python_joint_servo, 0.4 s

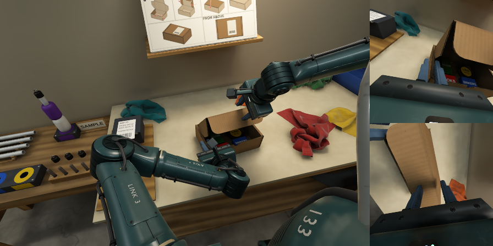R joints 128 20 -120 107 90 -60 -9, 500 -51 194, 49 3 -87, 87 6 50, 45. L joints 89 26 -117 130 9 -103 119, 461 93 102, 93 8 -36, 9 -100 2, 14. Torso joints 324. Base. Camera 83 212 600, 71 -9 -70, -20 -98 -7
right.servo_j([2.239, 0.351, -2.095, 1.869, 1.578, -1.047, -0.150])
right.gripper.move(0.045)
left.servo_j([1.559, 0.449, -2.051, 2.275, 0.155, -1.790, 2.081])
left.gripper.move(0.014)
torso.move(0.324)
base.move(0.000, 0.000, 0.000)

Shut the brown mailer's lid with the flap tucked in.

right.servo_j([2.233, 0.349, -2.098, 1.862, 1.572, -1.041, -0.149])
left.servo_j([1.541, 0.501, -2.066, 2.261, 0.174, -1.687, 2.048])
